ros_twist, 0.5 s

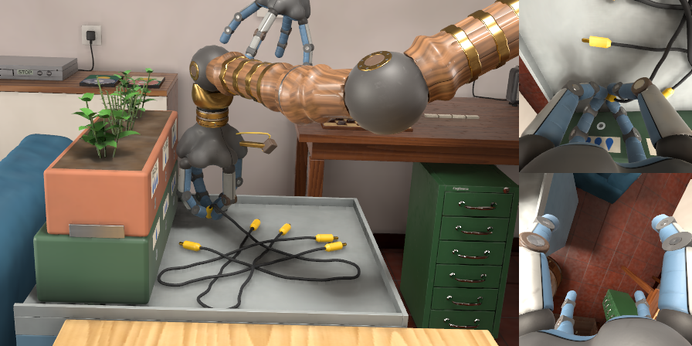R 713 -341 289, 32 -5 -95, -22 -98 -2, 195, tips 0 -110 179, 109 0 179, 0 109 179, -109 0 179. L 755 61 40, 2 -13 -99, -70 70 -11, 12, tips 0 18 176, 9 1 172, 3 -14 175, -18 -3 175. Camera 495 1308 510, 13 -95 -30, -99 -14 3

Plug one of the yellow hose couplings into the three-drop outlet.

right_twist: {linear: {x: -0.001, y: 0.000, z: 0.001}, angular: {x: 0.00, y: 0.00, z: 0.00}}
right_gripper: {position: 0.195}
right_thumb: {thumb_x: 0.000, thumb_y: 0.000, thumb_z: 0.000}
right_index: {index_x: 0.000, index_y: 0.000, index_z: 0.000}
right_middle: {middle_x: 0.000, middle_y: 0.000, middle_z: 0.000}
right_ring: {ring_x: 0.000, ring_y: 0.000, ring_z: 0.000}
left_twist: {linear: {x: -0.002, y: -0.013, z: 0.048}, angular: {x: -0.10, y: -0.43, z: 0.86}}
left_gripper: {position: 0.000}
left_thumb: {thumb_x: 0.000, thumb_y: 0.000, thumb_z: 0.000}
left_index: {index_x: 0.000, index_y: 0.000, index_z: 0.000}
left_middle: {middle_x: 0.000, middle_y: 0.000, middle_z: 0.000}
left_ring: {ring_x: 0.000, ring_y: 0.000, ring_z: 0.000}
